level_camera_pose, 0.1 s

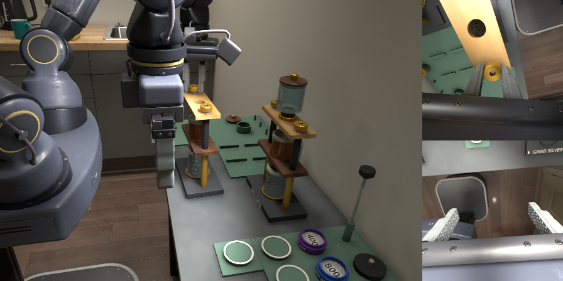R -61 231 386, 0 100 0, 22 0 -97, 110. L -33 268 790, 0 100 1, -99 0 16, 27. Base. Camera 503, 2 47 88, 100 -4 0
R485558347500600500522500403110 L492567448500600501401500516027 B500500500

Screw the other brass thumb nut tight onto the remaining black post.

L492567447500600500422500563019
